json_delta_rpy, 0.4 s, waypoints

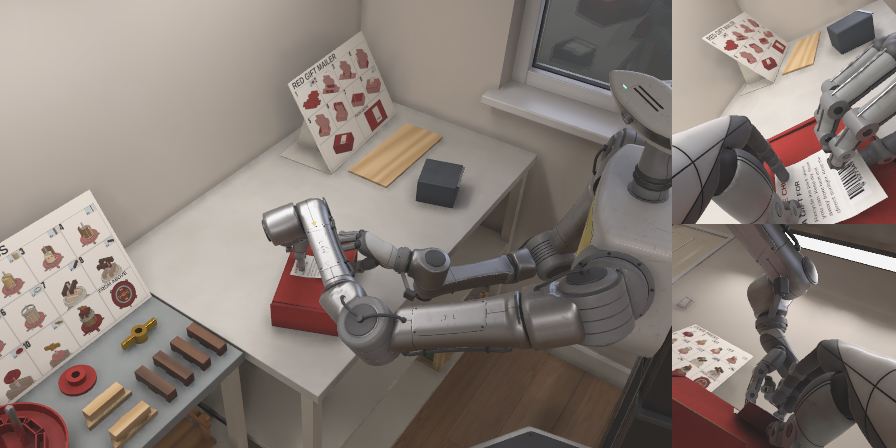R 653 -22 107, 84 19 -50, 50 8 86, 19, tips 16 33 134, 25 68 135, 6 67 135, -11 68 132. L 731 -6 91, -7 -3 -100, -38 92 0, 12, tips 15 -31 134, 16 -71 135, 7 -47 81, -11 -44 72. Base. Camera 164 1114 1257, 30 -70 -64, -92 -40 1

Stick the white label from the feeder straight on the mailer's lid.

{"right": {"position": {"x": 1.9, "y": -1.0, "z": -0.8}, "rotation": {"roll": 0.0, "pitch": 0.1, "yaw": 0.0}, "grip": 0.19, "thumb": {"thumb_x": -0.5, "thumb_y": -0.1, "thumb_z": 0.0}, "index": {"index_x": 0.0, "index_y": -0.6, "index_z": 0.1}, "middle": {"middle_x": 0.0, "middle_y": -0.7, "middle_z": 0.1}, "ring": {"ring_x": 0.0, "ring_y": -0.3, "ring_z": 0.1}}, "left": {"position": {"x": -1.4, "y": 0.9, "z": -9.3}, "rotation": {"roll": 0.4, "pitch": 0.5, "yaw": -0.1}, "grip": 0.00, "thumb": {"thumb_x": 2.4, "thumb_y": -26.8, "thumb_z": -8.5}, "index": {"index_x": 3.6, "index_y": 24.4, "index_z": -8.8}, "middle": {"middle_x": 0.1, "middle_y": -0.1, "middle_z": -5.0}, "ring": {"ring_x": 0.0, "ring_y": -0.1, "ring_z": -4.8}}, "base": {"forward": 0.0, "left": 0.4, "turn_left": 0.0}}
